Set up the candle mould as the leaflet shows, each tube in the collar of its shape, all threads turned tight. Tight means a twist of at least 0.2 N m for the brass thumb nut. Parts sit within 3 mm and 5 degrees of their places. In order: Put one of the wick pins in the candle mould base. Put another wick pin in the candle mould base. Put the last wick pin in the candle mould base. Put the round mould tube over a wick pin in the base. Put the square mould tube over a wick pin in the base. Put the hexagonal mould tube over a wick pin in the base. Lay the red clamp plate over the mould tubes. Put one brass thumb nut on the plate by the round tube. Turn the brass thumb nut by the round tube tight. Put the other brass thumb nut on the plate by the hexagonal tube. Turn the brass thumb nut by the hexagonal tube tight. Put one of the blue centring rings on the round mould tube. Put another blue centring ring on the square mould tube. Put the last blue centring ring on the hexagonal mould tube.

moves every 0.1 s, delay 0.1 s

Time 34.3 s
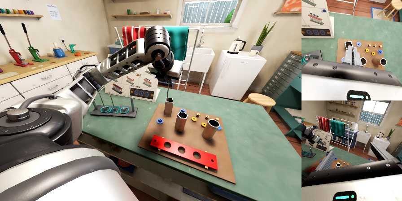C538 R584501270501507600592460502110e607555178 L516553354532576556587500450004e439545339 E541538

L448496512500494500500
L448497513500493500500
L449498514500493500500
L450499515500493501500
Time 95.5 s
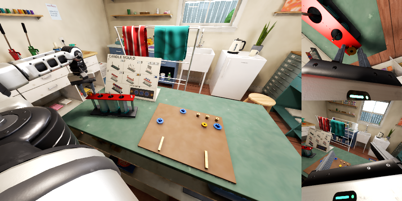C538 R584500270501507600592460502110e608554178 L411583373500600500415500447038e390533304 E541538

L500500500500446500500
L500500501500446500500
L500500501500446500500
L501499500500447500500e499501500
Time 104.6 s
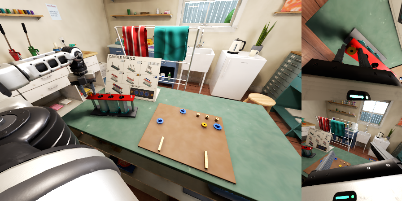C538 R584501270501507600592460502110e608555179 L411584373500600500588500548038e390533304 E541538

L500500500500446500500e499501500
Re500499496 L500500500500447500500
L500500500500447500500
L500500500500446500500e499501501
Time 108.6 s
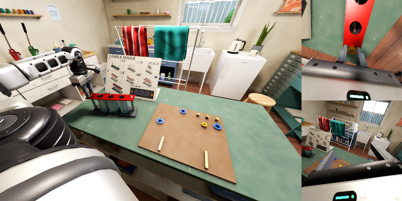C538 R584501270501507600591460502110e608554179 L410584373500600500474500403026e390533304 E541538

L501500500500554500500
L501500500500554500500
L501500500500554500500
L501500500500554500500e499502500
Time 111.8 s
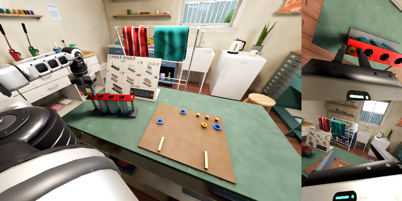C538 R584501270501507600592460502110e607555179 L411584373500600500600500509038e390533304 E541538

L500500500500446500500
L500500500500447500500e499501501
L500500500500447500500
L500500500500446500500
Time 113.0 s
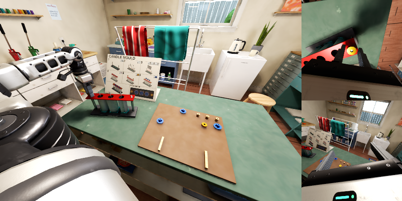C538 R584500270501507600591460502110e608554178 L411584373500600500421500561038e390533304 E541538

L500500500500499500500
hold
L500500500500500500462
hold
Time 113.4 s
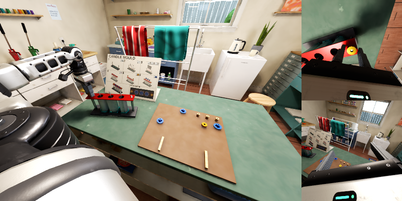C538 R584500270501507600592460502110e608554178 L411583373500600500419500558036e390533304 E541538

hold
hold
L500500500500504500500
L500500500500523500500
L500500500500543500500
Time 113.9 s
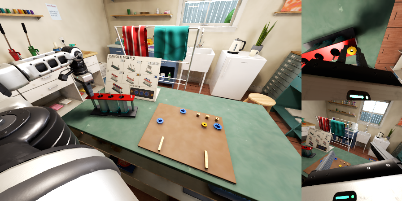C538 R584500270501507600592460502110e608554178 L411583373500600500420500560026e390533304 E541538

Re499500500 L500500500500552500500e500502500
L500500500500553500500
L500500500500553500500
L500500500500554500500
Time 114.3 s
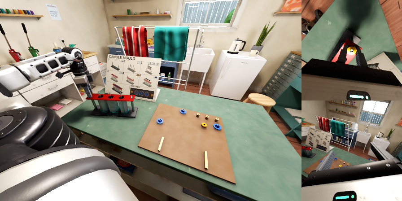C538 R584501270501507600592460502110e607555178 L411584373500600500480500598026e390534304 E541538

L500500500500554500500e499501500
L500500500500554500500
L500500500500554500500
L500500500501554500500e499500500
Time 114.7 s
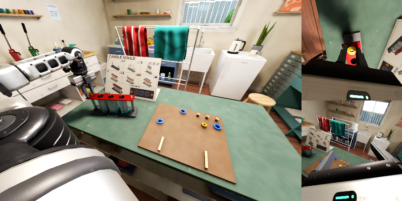C538 R584501270501507600592460502110e608554179 L411584373500600500558500581026e390533304 E541538

L500500500501553500500
L500500500500553500500
Re499500500 L500500500500554500500e500502500
L500500501500554500500
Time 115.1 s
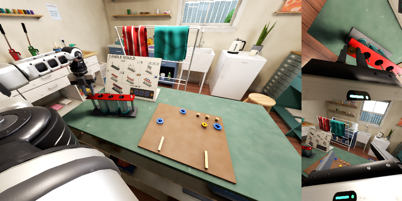C538 R584501270501507600592460502110e608554179 L411584373500600500599500513026e390532304 E541538

L500500501500554500500
L500500500500554500500
L501500500500554500500e499501500
L501500500500553500500
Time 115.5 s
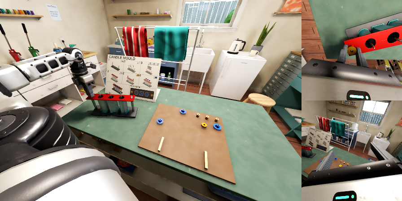C538 R584501270501507600591460502110e607555179 L410585373500600500577500436026e390533304 E541538

L501500500500553500500
L501500500500554500500e499501500
L501500500500554500500
L501500500500554500500
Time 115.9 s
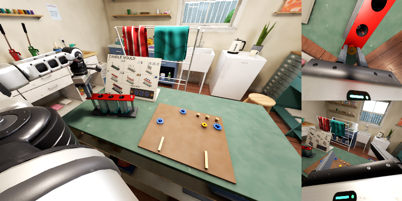C538 R584501270501507600591460502110e608555179 L410584373500600500516500401026e390533304 E541538

L501500500500554500500e499500500
L501500500500554500500
L501500500500554500500
L501500500500554500500e499501500
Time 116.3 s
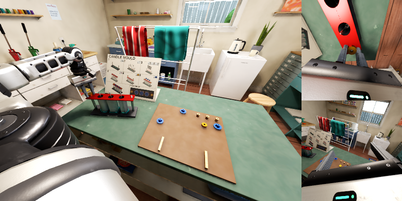C538 R584501270501507600592460502110e608555179 L410584373500600500430500428026e390533304 E541538

L501500500500554500500
L501500500500550500500
L500500500500531500500
hold
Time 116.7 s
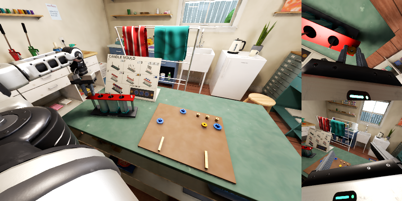C538 R584501270501507600591460502110e608555179 L411584373500600500400500500026e390532304 E541538

hold
hold
L500500500500500500512
hold
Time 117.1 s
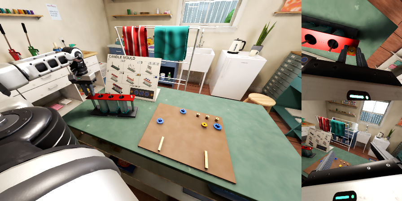C538 R584501270501507600592460502110e608555179 L411584373500600500400500509026e390532304 E541538

hold
hold
Re500501500 L500500500500488500500e500504500
L500500500500466500500
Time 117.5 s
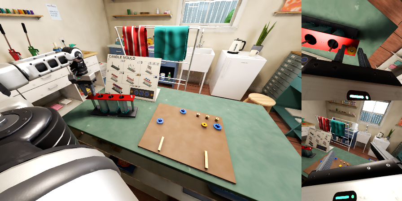C538 R584501270501507600592460502110e608555179 L411584373500600500400500509038e390532304 E541538

L500500500500451500500
L500500499500447500500
L500500499500446500500e499501500
Re500498497 L500500500500446500500
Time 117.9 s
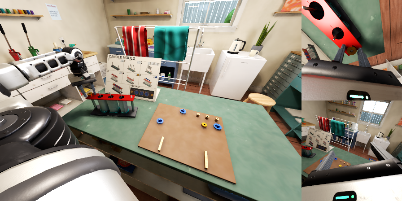C538 R584501270501507600591460502110e608555179 L411584373500600500421500439038e390533304 E541538

L500500501500446499500
L500500500500446499500
L500500499500447500500e499501500
L500500500500447500500
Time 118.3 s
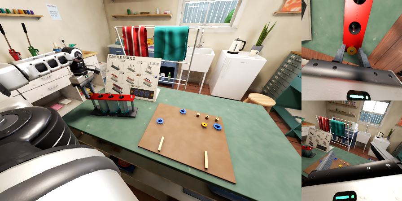C538 R584501270501507600592460502110e608554178 L411584373500600500491500400038e390532304 E541538

L500500500500446500500
L500500500500446500500e500502501
L500500500500446500500
L500500500500446500500
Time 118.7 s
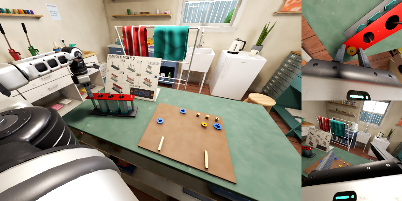C538 R584500270501507600591460502110e608554178 L411583373500600500567500426038e390532304 E541538

L500500500500447500500
Re499500500 L500500500500447500500e500502500
L500500500500446500500
L501500500500446500500
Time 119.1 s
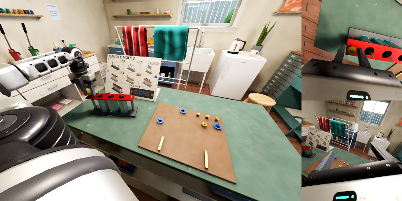C538 R584501270501507600592460502110e608554179 L411584373500600500600500499038e390533304 E541538

L500500500500447500500e499500500
L500500500500447500500
L500500500500446500500
Re500501500 L500500500500446500500e500502500
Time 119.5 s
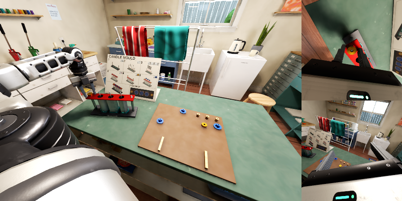C538 R584501270501507600592460502110e608554179 L411584373500600500569500572038e390533304 E541538

L500500500500446500500
L500500500500446500500
L500500500500447500500e499500500
L500500500500447499500
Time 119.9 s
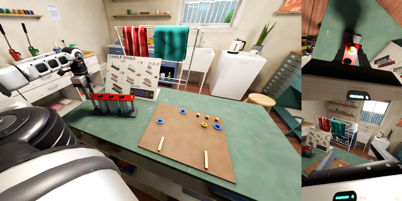C538 R584501270501507600591460502110e608555179 L411584373500600500494500600038e390533304 E541538

L500500500500446499500
L500500500500446500500e500501501
L500500500499459500500
L500500500499481500500
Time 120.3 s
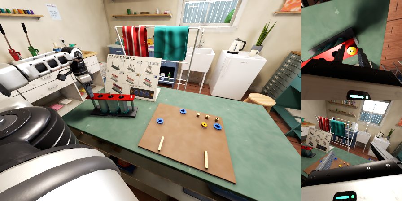C538 R584500270501507600591460502110e608554179 L411584373500600500424500565038e390533304 E541538

L500500500500495500500
hold
hold
L500500500500500500462
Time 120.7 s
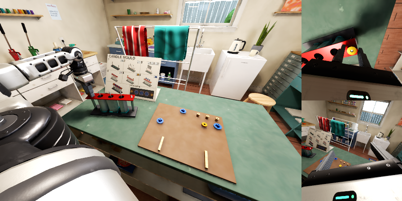C538 R584500270501507600592460502110e608554179 L411584373500600500418500558038e390533304 E541538

hold
hold
hold
L500500500500512500500
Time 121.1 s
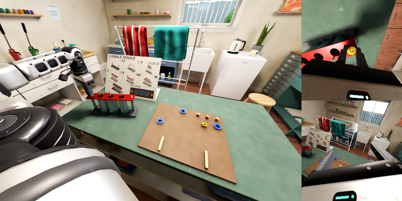C538 R584500270501507600592460502110e608554179 L411584373500600500418500557026e390533304 E541538

L500500500500532500500
Re499500500 L500500500500545500500e500502500
L500500500500549500500
L500500500500550500500
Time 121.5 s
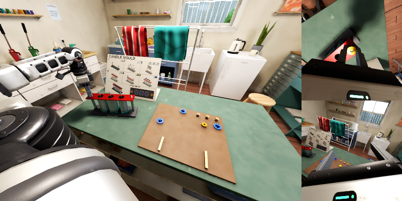C538 R584501270501507600592460502110e608555179 L411584373500600500456500590026e390534304 E541538

L500500500500550500500
L500500500500550500500e499501500
L500500500500550500500
L500500500500550500500
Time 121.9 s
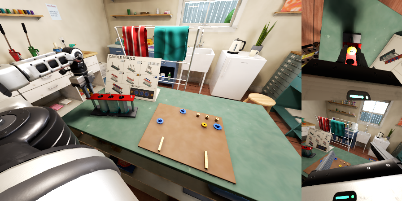C538 R584501270501507600591460502110e608555179 L411584373500600500531500595026e390533304 E541538

L500500500500550500500e499501500
Re500499496 L500500500500550500500
L500500500500549500500
L500500500500549500500e499500500
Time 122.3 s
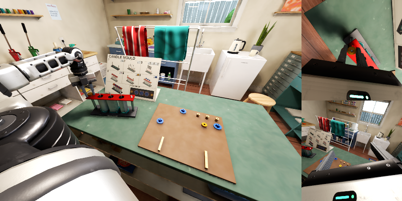C538 R584501270501507600592460502110e608554179 L411584373500600500588500547026e390533304 E541538

L500500500500550500500
L500500500500550500500
L500500500500550500500e499501500
L500500500500550500500
